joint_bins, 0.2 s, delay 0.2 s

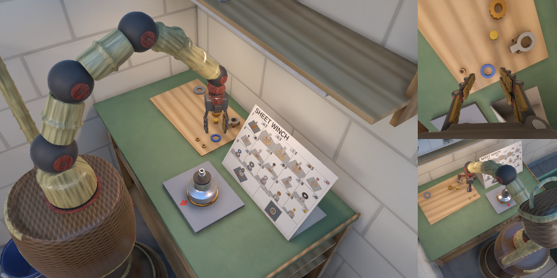R joints -13 30 33 77 -1 41 122, 651 139 74, -1 -1 -100, 95 -33 0, 65. Torso joints 228. Base. Camera 128 -777 1104, 33 61 -72, 88 -47 0

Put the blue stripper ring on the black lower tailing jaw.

128 128 128 128 128 128 128 125 128 128 128 128
